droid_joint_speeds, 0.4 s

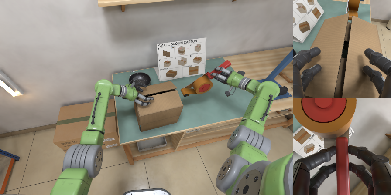R joints 42 27 27 41 97 -89 -96, 692 -443 1037, 83 48 -30, -15 69 71, 15, tips 18 -15 146, 18 16 146, -18 16 146, -18 -15 145. L joints -5 -1 59 38 76 -87 45, 620 -40 968, 28 -77 -57, -94 -34 -1, 80, tips 18 48 147, 18 -48 147, -18 -49 147, -18 50 146. Torso joints 754. Base. Head -4 52. Camera 109 -7 1594, 61 -4 -79, -7 -100 0

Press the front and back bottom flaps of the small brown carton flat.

[-0.05, -0.08, -0.11, -0.03, 0.08, 0.09, -0.10, 1.00, 0.000, 0.000, 0.000, 0.000, 0.000, 0.000, 0.000, 0.000, 0.000, 0.000, 0.000, 0.000, 0.00, 0.06, -0.14, -0.05, -0.01, 0.10, -0.14, 0.37, 0.000, 0.000, 0.000, 0.000, 0.000, 0.000, 0.000, -0.002, 0.000, 0.000, 0.002, 0.001, 0.000, 0.000, 0.000, 0.000, 0.00, 0.00]
